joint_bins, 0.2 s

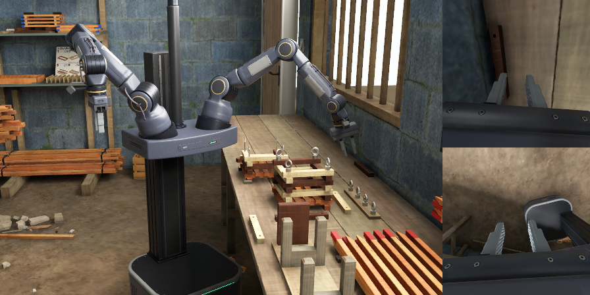R joints -43 -28 -66 113 -46 76 88, 241 -466 283, 0 0 -100, -99 16 0, 38. L joints 27 47 -11 77 -27 30 -54, 527 543 89, 20 25 -95, -60 -73 -32, 30. Torso joints 569. Base. Camera 1863 -1065 670, -79 55 -27, 57 82 -1

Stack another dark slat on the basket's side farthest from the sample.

128 128 128 128 128 128 128 88 132 143 123 101 135 140 140 69 128 128 128 128
